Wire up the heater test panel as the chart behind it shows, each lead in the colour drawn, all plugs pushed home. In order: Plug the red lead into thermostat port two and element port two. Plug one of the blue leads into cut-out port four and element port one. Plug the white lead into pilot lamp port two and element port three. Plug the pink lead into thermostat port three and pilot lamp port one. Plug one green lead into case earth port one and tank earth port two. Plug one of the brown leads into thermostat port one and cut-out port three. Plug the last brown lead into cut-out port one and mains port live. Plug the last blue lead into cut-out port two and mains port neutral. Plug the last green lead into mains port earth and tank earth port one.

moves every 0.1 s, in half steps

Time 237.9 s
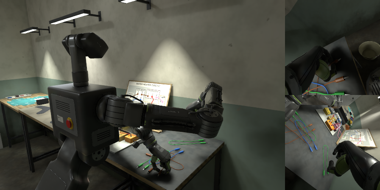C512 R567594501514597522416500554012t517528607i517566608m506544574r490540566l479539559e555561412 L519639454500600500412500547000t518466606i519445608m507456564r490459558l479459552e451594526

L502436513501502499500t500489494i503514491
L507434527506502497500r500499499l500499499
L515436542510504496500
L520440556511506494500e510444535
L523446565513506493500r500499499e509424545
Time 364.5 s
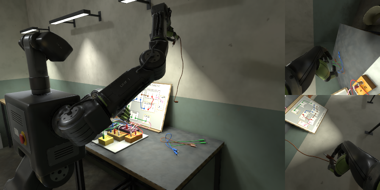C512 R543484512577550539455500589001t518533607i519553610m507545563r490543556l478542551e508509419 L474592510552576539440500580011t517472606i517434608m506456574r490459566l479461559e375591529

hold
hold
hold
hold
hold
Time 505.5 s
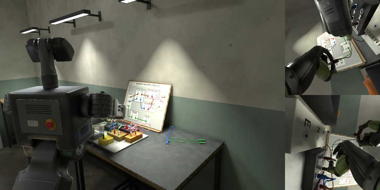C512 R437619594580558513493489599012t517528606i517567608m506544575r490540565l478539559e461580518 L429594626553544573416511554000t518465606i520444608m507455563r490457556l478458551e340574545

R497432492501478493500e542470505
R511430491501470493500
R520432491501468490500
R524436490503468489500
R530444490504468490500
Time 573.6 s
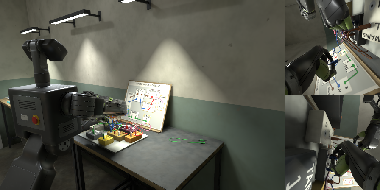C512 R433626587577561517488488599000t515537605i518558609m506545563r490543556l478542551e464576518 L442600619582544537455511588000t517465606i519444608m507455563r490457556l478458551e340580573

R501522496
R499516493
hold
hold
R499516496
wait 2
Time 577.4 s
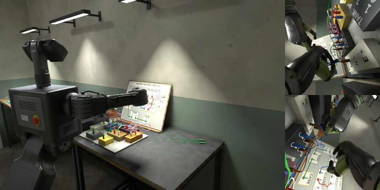C512 R446595585568543559440488579012t517528606i517566608m506543574r490540567l479539559e494556500 L421613602544561566413511547000t518465606i519444608m507455563r490457556l478458551e307577568

L487538487
L491522492
L499506496t500491496
hold
hold
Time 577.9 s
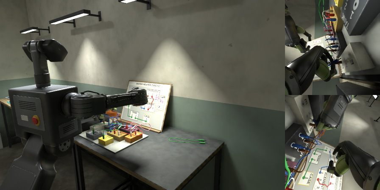C512 R446595585569543558440488579012t517528606i517566608m506543574r490540567l479539559e493556501 L419619601543561566412511547000t518465606i519444608m507455563r490457556l478458551e305580566

hold
L500498497
L499500499
L494502500
L492504503
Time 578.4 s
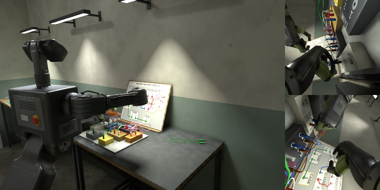C512 R446595585569544558440488579012t517528606i517566608m506543574r490540567l479539559e493556501 L419620601543561566412511547000t518465606i519444608m507455563r490457556l478458551e305580566

hold
L499500499
hold
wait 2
L499500496
L500504494
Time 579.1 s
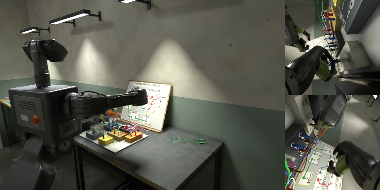C512 R446595585569544558440488579012t517528606i517566608m506543574r490540567l479539559e493556501 L418621602543561566412511547000t518465606i519444608m507455563r490457556l478458551e304580566

hold
L500502497
L499502496
L500504494
L500504492
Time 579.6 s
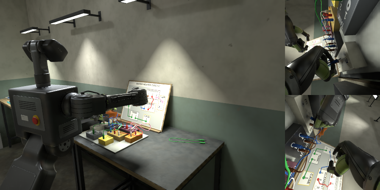C512 R446595585569544558440488579012t517528606i517566608m506543574r490540567l479539559e493556501 L417622601543561566412511547000t518465606i519444608m507455563r490457556l478458551e304581566

L499504493
hold
L499504496
hold
hold
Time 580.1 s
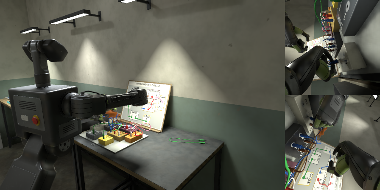C512 R446595585569544558440488579012t517528606i517566608m506543574r490540567l479539559e493556501 L417622601543561566412512547000t517465606i519444608m507455563r490457556l478458551e304582565

L497502492
L497498489
L496498487
L494500486
L494500486
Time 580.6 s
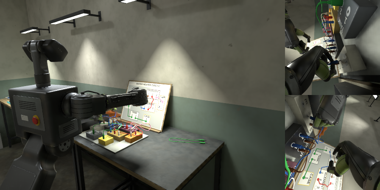C512 R446595585569544558440488579012t517528606i517566608m506543574r490540567l479539559e493556501 L417622599543561566412512547000t516465606i519444608m507455563r490457556l478458551e303582564

L494500486
L494502486
L496502484
L497504489
L499504493
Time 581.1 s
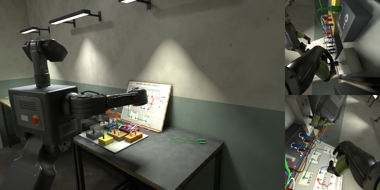C512 R446595585569544558440488579012t517528606i517566608m506543574r490540567l479539559e493556501 L416622596543561567412511547001t516466607i519444608m507455563r490457556l478458551e302583563

L499504496
L499504496
L500506497
L501504496
L501504496
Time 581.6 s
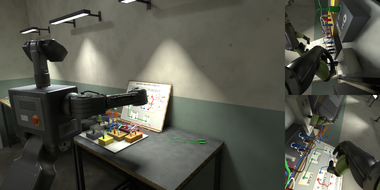C512 R446595585569544558440488579012t517528606i517566608m506543574r490540567l479539559e493556501 L416623596543561567412511547001t516466607i519444608m507455563r490457556l478458551e302584563

hold
hold
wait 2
Lt504490495i502509495
hold
Lt504488494i502511494
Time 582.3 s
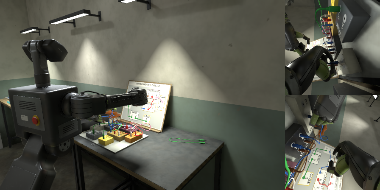C512 R446595585569544558440488579012t517528606i517566608m506543574r490540567l479539559e493556501 L416623596543561567412511547001t517466607i520444608m507455563r490457556l478458551e302584563

L499502496t504480487i503518487m500500501r500500501l500500501
L496504496t506473480i505524480
L496506496
L497510494t506472480i506525480m500500499r500500499l501500499
L497516494
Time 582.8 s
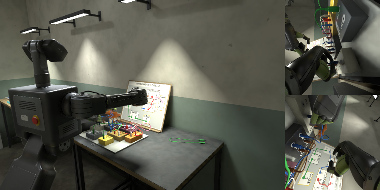C512 R446595585569544558440488579012t517528606i517566608m506543574r490540567l479539559e493556501 L415623596543560567412511547000t517465606i519444608m507455564r490457557l478458552e301584563

L497520494
L499522496
L499520496i507526478r500499500
L497520494
hold
L497520494
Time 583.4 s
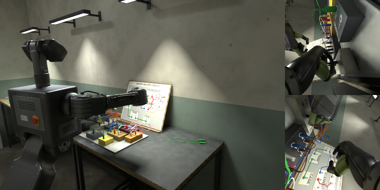C512 R446595585569543558440488579012t517528606i517566608m506543574r490540567l479539559e493556501 L415624596544560567412512547000t516464606i518443609m507455563r490457556l478458551e301585562

hold
L499520496
hold
hold
hold
R504488499496498504500
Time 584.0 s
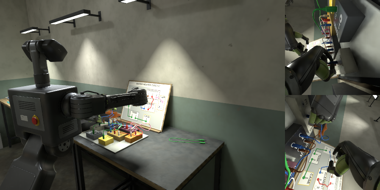C512 R446595585568544558440489579012t517528606i517566608m506543574r490540567l479539559e493556501 L415625596544560567412512547000t516464606i518443609m507455563r490457556l478458551e301584562

R506476497490496507500 L499518496
R510460493485494513500 L499510496
R514452489478492517500 L499502496t504479487i505521485
R520452486476492519500e524442464 Lt502492496i502508496
R522458480476492519500 Lt500501500i500499500
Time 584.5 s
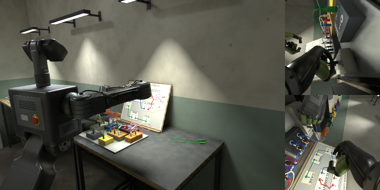C512 R449586583559561553437494577012t517528606i517566608m506543574r490540567l479539559e498545494 L415624596543561566412511547000t516464606i518443609m507455563r490457556l478458551e301584563

R527468476476492519500 L499502496t500503500i500497500
R529482476478494517500 L500502497t500505500i499495500
R525490480483496511500 Lt501510501i498490499m500501505r500502503l500501504
R518496484489496509500 L500494497t501506500m500502507r500501503l500501503
L494484489i499496499m499501509r500502506l501502505
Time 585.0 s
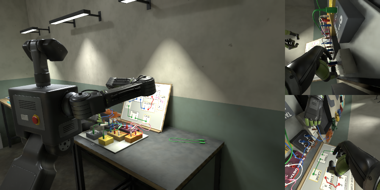C512 R456582578547576544433499574012t517528606i517566608m506543574r490540567l479539559e503539485 L415625596543561566412511547013t516473606i517433608m507457568r490458559l478459554e301584562

L487472482500498500500t501500500l500500503
L484458479497494503500i500501500m500499504l500500503
R500498497 L483448483494488506500r500500502l500500503
L487444493490480507500r500500502l500500502
L492446503486474509500m500500501r500500502
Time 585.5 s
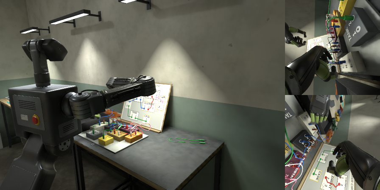C512 R456582578547576544433499574012t517528606i517566608m506543574r490540567l479539559e504539484 L411612592532567567407510535013t517473607i517433608m507456574r490459564l478460558e298582561

L493444507486472509500t500499500r500500502l501500501
L493444507485472507500
L490446507485472507500
L490446507485470507500l500501501
L493444507483470506500
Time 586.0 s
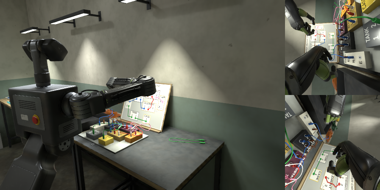C512 R456582578547576544433500574012t517528606i517566608m506543574r490540567l479539559e504539484 L407598595510578562401507507012t517472607i517434608m506457574r490459566l479461560e305579566

L493444507483472506500
L489446509484470504500
L487450510483470503500
L485456513482470502500
L479462516483470500500
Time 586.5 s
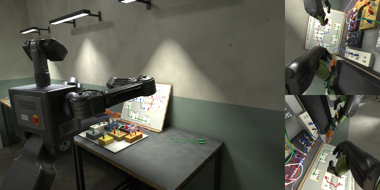C512 R456582578547576544433499574012t517528606i517566608m506543574r490540567l479539559e504539484 L403585597493588547403504478011t517472607i517434608m506457574r490459566l479461560e313573572

L473472521484470499500
L469480526484470499500
L464488531483470497500
L461494531483470497500
L461498531484472496500
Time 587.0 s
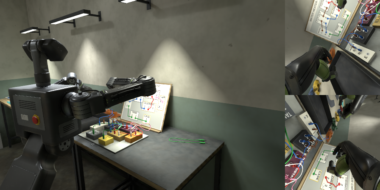C512 R456582578547576544433499574012t517528606i517566608m506543574r490540567l479539559e504539484 L394582604485594531412501453011t517472607i517434608m506457574r490459566l479461560e313570573

L465498530486474494500
L472498523490480496500
L482498513494488497500e490492499
L492498506
L497498500500498500500
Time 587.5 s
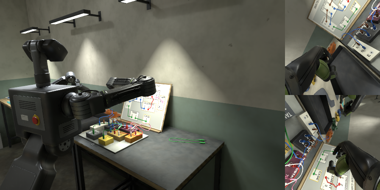C512 R456582578547577544433500574012t517528606i517566608m506543574r490540567l479539559e504539484 L388583609484597520420500440011t517472607i517434608m506457574r490459566l479461560e309568572

hold
hold
hold
B501498496
B503495487
B505492477
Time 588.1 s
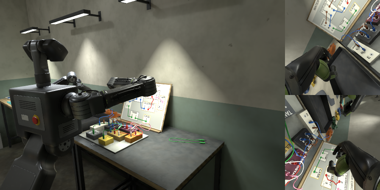C512 R460581576549576542435500576012t517528606i517566608m506543574r490540567l479539559e505539482 L392583609485597521419500442011t517472607i517434608m506457574r490459566l479461560e312568573

B507489469
L506496497 B509485461
B511482453
B512480446
B513478439
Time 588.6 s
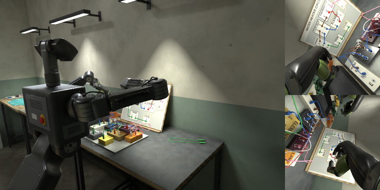C512 R486582563554577534447500585012t517528606i517566608m506543574r490540567l479539559e516539462 L424583606488597523411500454011t517472607i517434608m506457574r490459566l479461560e341568583

B514475434
B515473429
B515472425
B516471422
B516470421
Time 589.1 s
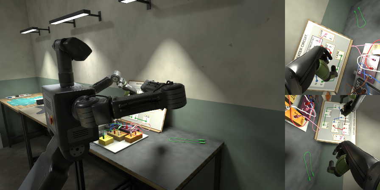C512 R530582525562577516475500597012t517528606i517566608m506543574r490540567l479539559e527539424 L484582585496597525401500484011t517472607i517434608m506457574r490459566l479461560e391568589

B516469421
B516470421
B517471421
B516472424
B515472428
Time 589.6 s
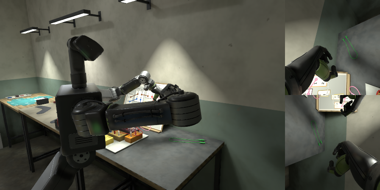C512 R559582477564577497505499600012t517528606i517566608m506543574r490540567l479539559e527539381 L533583548503597526401500514011t517472607i517434608m506457574r490459566l479461560e446568579

B514474432
B513477437
B512479443
B511482451
B509485458
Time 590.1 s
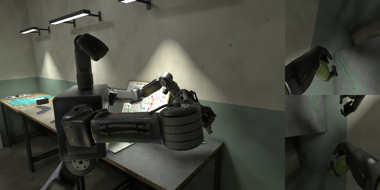C512 R571582437562577483527499596012t517528606i517566608m506543574r490540567l479539559e518539349 L561582512509597524406500535011t517472607i517434608m506457574r490459566l479461560e485568560

B508487466
B506490475
B504494484
B501498493
hold
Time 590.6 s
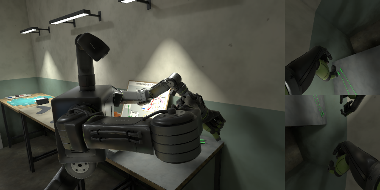C512 R573582424561577479533499594012t517528606i517566608m506543574r490540567l479539559e513539338 L568582499510597524409500541011t517472607i517434608m506457574r490459566l479461560e498568551

hold
hold
hold
hold
hold
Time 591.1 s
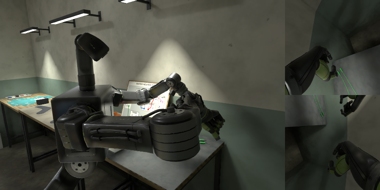C512 R573582425561577479533500594012t517528606i517566608m506543574r490540567l479539559e513539339 L568582500511597524409500541011t517472607i517434608m506457574r490459566l479461560e498568551

hold
hold
L503500508500492500500
L510502518499484501500
L517504528497476503500
L523504537496468504500
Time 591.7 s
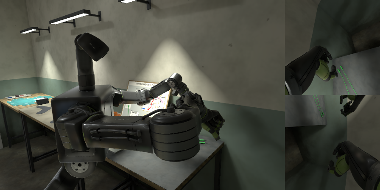C512 R573582425561576479533499594012t517528606i517566608m506543574r490540567l479539559e513539339 L570583504507597523405499531011t517472607i517434608m506457574r490459566l479461560e498568551

L526504542496464504500
L527506544496462504500
L524506544496462504500
L526506542497464503500
L526506542496464501500
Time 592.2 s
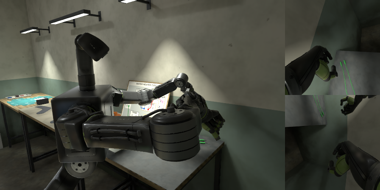C512 R573582425561576479533500594012t517528606i517566608m506543574r490540567l479539559e513539339 L577586516495598519400495496011t517472607i517434608m506457574r490459566l479461560e501568549

L524508541496464501500
L522512538496464501500
L519518532496462501500
L516526527494462500500
L513534521494464500500
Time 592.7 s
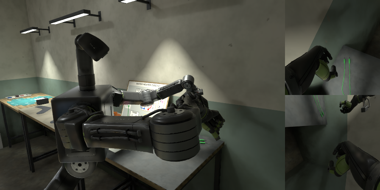C512 R573582425561576479533499594012t517528606i517566608m506543574r490540567l479539559e513539339 L583591526488599510408492462011t517472607i517434608m506457574r490459566l479461560e504569545

L510540518494464500500
L507544515494462500500
L506546511496462499500
L506548511496464499500e506514486
L506548511494464497500
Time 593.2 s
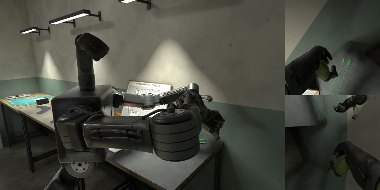C512 R573582425561576479533499594012t517528606i517566608m506543574r490540567l479539559e513539339 L585604530486599500427489433011t517472607i517434608m506457574r490459566l479461560e506574541

L507546513494464497500
L506548511494462497500
L506546511494462497500
L506546511494464497500
L506546511496464496500
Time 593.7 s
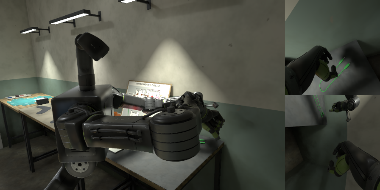C512 R573582425561576479533500594012t517528606i517566608m506543574r490540567l479539559e513539339 L588618533490599490455486412011t517472607i517434608m506457574r490459566l479461560e508579536

L506544511496464496500
L506540511496466496500
L503530508497474497500
L501520504500484497500
L500508500500492497500
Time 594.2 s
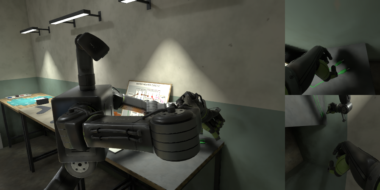C512 R573582425561576479533499594012t517528606i517566608m506543574r490540567l479539559e513539339 L590628536496599485479484403011t517472607i517434608m506457574r490459566l479461560e510582531

L497500500
hold
hold
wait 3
L499494499
hold
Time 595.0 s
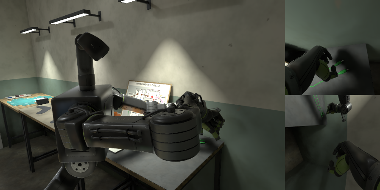C512 R573582425561576479533499594012t517528606i517566608m506543574r490540567l479539559e513539339 L590629536497599485481484403011t517472607i517434608m506457574r490459566l479461560e510582531

hold
hold
L496516501
L494536503500498500500
L494544503
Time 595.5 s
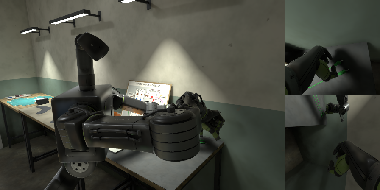C512 R573582425561576479533499594012t517528606i517566608m506543574r490540567l479539559e513539339 L589632536497599485481484403011t517472607i517434608m506457574r490459566l479461560e509584530

L494544500500498500500
L496536499500498500500
L497524500
L497510500
hold
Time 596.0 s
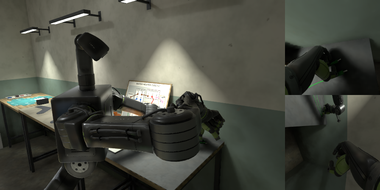C512 R573582425561576479533499594012t517528606i517566608m506543574r490540567l479539559e513539339 L589641537497599485482485403011t517472607i517434607m506457574r490459566l479461560e509586528

hold
L497500503503500500500
L499498507506500500500
L500498508510500498500
L500498508511500497500
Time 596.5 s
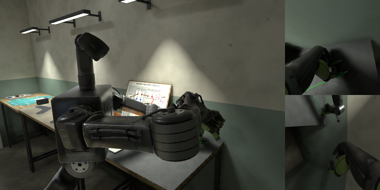C512 R573582425561577479533499594012t517528606i517566608m506543574r490540567l479539559e513539339 L589641538498600490482490402011t517472607i517434608m506457574r490459566l479461560e509586528

L499498507510500498500i500499501
L497500506510500498500t501500500
Li500500499
hold
Lt500495500i500506500
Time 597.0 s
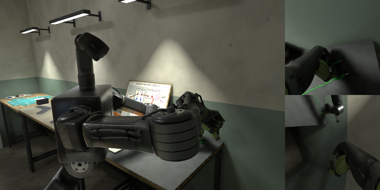C512 R573582425561576479533499594012t517528606i517566608m506543574r490540567l479539559e513539339 L589641540499600496482495402011t518472606i517434607m506457574r490459566l479461560e509587528

L499500499i501505500
Li501505500
Li501505500
Li500505500
Lt500499500i500505500
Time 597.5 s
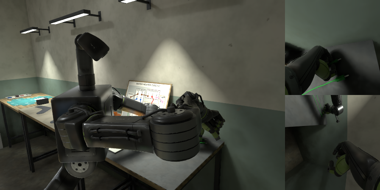C512 R573582425561576479533499594012t517528606i517566608m506543574r490540567l479539559e513539339 L589641540499600496482496402002t517467607i518442608m506457574r490459566l479461560e509587528

Li500502500
Lt500499499i500501499l500500499
Lt501497498i501503498m500500497r500500498l501500498
Lt501495497i501505497r500500497l501500497
Lm500500497
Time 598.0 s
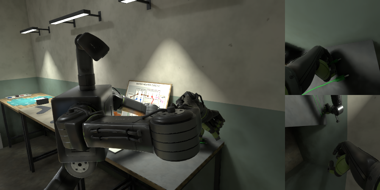C512 R573582425561576479533499594012t517528606i517566608m506543574r490540567l479539559e513539339 L589641540499600496482496402001t518466606i519443607m507456572r490459563l479461558e509587528

L497498500503500500500t500494498i501506498m500500497r500500497l501500497
L499500501504500499500m500500497r500500497
L499502504506500497500m500500497l501500498
L499504504506500500500m500500497r500500497l500500498
L499504504503500500500
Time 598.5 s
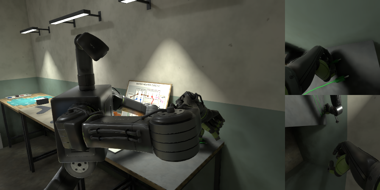C512 R573582425561576479533499594012t517528606i517566608m506543574r490540567l479539559e513539339 L590641540500600500482500402000t517466606i519444607m507456567r490460559l479461554e509587527

Lm500500497r500499497l500500498
hold
Lm500500497l500499498
L497500503t501493497i501506497m500499498r499499499l500499499e504494501
L496486501t501491496i501508496l500499499e504490507
L496466501m500499499r499499499l500499499
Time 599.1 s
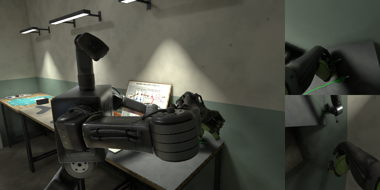C512 R573582425561577479533499594012t517528606i517566608m506543574r490540567l479539559e513539339 L590640541500600500482500402000t517465606i519444608m507456563r490458557l479460552e509586528

L496444499501502501500t502490496i502509495r500499499
L496430496501506504500l500499499
L494424489502512510500
L491428486504518516500
L491432483506522517500
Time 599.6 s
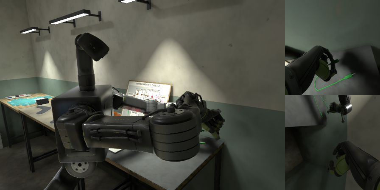C512 R573582425561576479533499594012t517528606i517566608m506543574r490540567l479539559e513539339 L589623539493600502473500404000t518464606i520444608m507455563r490457556l478459551e510580532

L490436482507524518500
L489438480509524517500
L490436482509524517500
L490436482509524517500e513464498
L490438479509524517500e511466497
